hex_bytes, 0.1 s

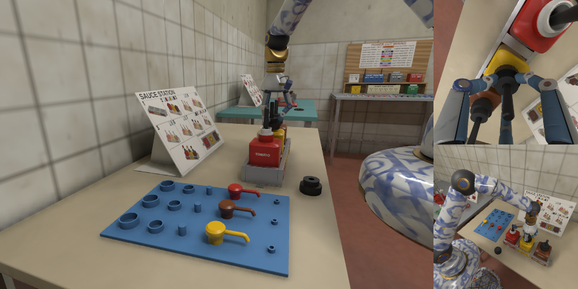R 190 145 800, -1 100 0, -96 -1 28, 34, tips 0 -23 146, 23 13 146, -22 13 145. Base. Camera 314, 0 29 96, 100 2 0

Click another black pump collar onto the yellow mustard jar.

8077FB80680180080EDCE800800800800800800800800800800800800
